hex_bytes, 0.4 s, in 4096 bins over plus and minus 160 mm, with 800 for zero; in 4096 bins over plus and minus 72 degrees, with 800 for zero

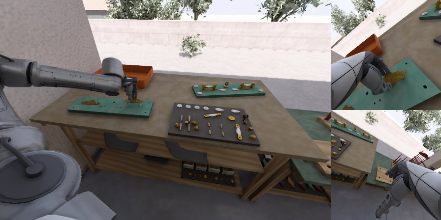R 613 228 83, 0 100 0, 49 0 87, 104, tips 9 -10 133, 25 112 135, 7 113 135, -11 113 131. L -182 407 616, 1 100 0, -11 0 -99, 31, tips 15 -28 134, 26 -74 135, 6 -76 135, -11 -46 60. Base. Head 29 39. Camera 483, 0 63 78, 100 0 0

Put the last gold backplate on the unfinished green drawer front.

80080080080080080000080080080080080080080080080080080080080E7FD81E800800800D7E8008007F4800800800800800800800800800800800800800800
